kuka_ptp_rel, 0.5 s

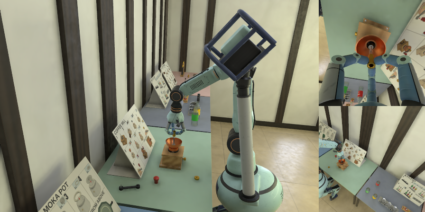R joints -2 -11 126 -8 51 8, 319 -14 195, 6 -10 -99, 100 -1 7, 13, tips 0 -16 132, 12 7 132, -11 6 132. Torso joints 176. Base. Camera -61 1213 855, 34 -87 -36, -93 -37 3

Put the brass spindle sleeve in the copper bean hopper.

PTP_REL {A1 0.02, A2 1.07, A3 1.03, A4 -0.25, A5 -2.07, A6 0.38}
GRIP(0.0)
SET_thumb({thumb_x 0.0, thumb_y -1.2, thumb_z 0.1})
SET_index({index_x 3.8, index_y 1.0, index_z 2.8})
SET_middle({middle_x -3.3, middle_y 0.7, middle_z 1.9})
